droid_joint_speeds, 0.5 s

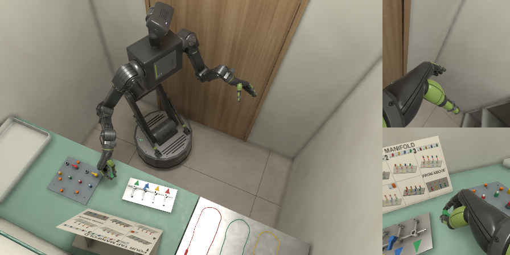R joints -18 30 45 119 14 -69 86, 358 -603 98, 72 -4 -70, -3 -100 2, 2, tips 16 34 124, 16 59 125, 7 45 63, -10 43 56, -22 42 51. L joints 15 13 -3 130 -13 -87 98, 521 278 184, 82 -29 -49, -29 -95 9, 96, tips 15 12 123, 21 -106 124, 4 -106 125, -13 -107 122, -28 -104 102. Torso joints 470. Base. Camera 1002 -687 1542, -35 36 -86, 68 73 3

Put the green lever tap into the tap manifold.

[0.76, -0.16, -0.81, -0.21, -1.16, -0.66, 0.62, 1.00, -0.001, 0.008, -0.003, 0.000, -0.005, -0.003, 0.000, 0.000, 0.000, 0.000, 0.000, 0.000, 0.000, 0.000, 0.000, 0.00, 0.00, 0.00, 0.00, 0.00, 0.00, 0.00, 0.00, 0.000, 0.000, 0.000, 0.000, 0.000, 0.000, 0.000, 0.000, 0.000, 0.000, 0.000, 0.000, 0.000, 0.000, 0.000, 0.000, 0.000, 0.000, 0.000]
